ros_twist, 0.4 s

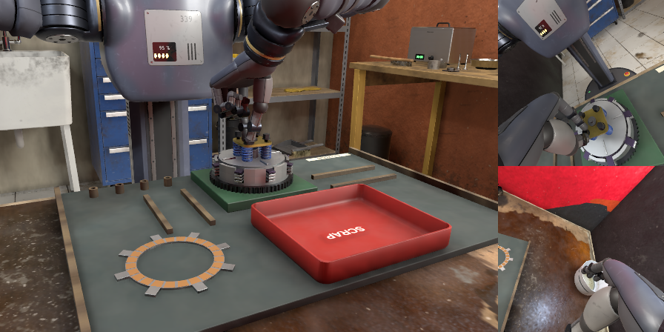R 460 -346 297, 0 0 -100, 92 -39 0, 96, tips 15 -12 123, 21 106 124, 4 106 125, -13 107 122, -28 104 102. L 465 25 109, 1 1 -100, 97 24 1, 0, tips 12 -37 125, 17 -56 126, 6 -44 67, -10 -41 60, -21 -40 54. Camera 1060 -233 268, -87 38 -31, 40 92 2

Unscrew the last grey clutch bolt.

right_twist: {linear: {x: 0.000, y: 0.000, z: 0.000}, angular: {x: 0.00, y: 0.00, z: 0.00}}
right_gripper: {position: 0.096}
right_thumb: {thumb_x: 0.000, thumb_y: 0.000, thumb_z: 0.000}
right_index: {index_x: 0.000, index_y: 0.000, index_z: 0.000}
right_middle: {middle_x: 0.000, middle_y: 0.000, middle_z: 0.000}
right_ring: {ring_x: 0.000, ring_y: 0.000, ring_z: 0.000}
right_little: {little_x: 0.000, little_y: 0.000, little_z: 0.000}
left_twist: {linear: {x: 0.001, y: -0.003, z: 0.000}, angular: {x: 0.00, y: -0.01, z: 1.99}}
left_gripper: {position: 0.000}
left_thumb: {thumb_x: 0.003, thumb_y: -0.006, thumb_z: -0.003}
left_index: {index_x: 0.001, index_y: 0.003, index_z: -0.002}
left_middle: {middle_x: 0.000, middle_y: -0.001, middle_z: -0.007}
left_ring: {ring_x: -0.002, ring_y: -0.002, ring_z: -0.006}
left_little: {little_x: -0.001, little_y: -0.003, little_z: -0.003}
